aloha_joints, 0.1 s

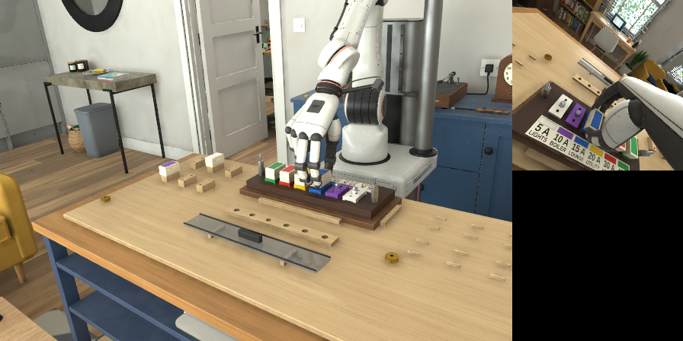R joints -13 -17 134 -25 32 17, 500 93 932, 0 0 -100, 100 1 0, 47, tips 22 31 177, 33 100 178, 9 100 177, -14 61 79, -31 60 72. Torso joints 407. Base. Camera 1372 619 1358, -71 -60 -37, -62 78 -7
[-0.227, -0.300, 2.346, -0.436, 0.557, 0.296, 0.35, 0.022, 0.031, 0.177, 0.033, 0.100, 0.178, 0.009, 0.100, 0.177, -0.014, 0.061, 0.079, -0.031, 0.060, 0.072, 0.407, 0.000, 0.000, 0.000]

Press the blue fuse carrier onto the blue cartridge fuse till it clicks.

[-0.227, -0.281, 2.367, -0.447, 0.515, 0.333, 0.24, 0.027, 0.077, 0.161, 0.031, 0.076, 0.171, 0.008, 0.079, 0.170, -0.015, 0.061, 0.079, -0.031, 0.060, 0.073, 0.407, 0.000, 0.000, 0.000]
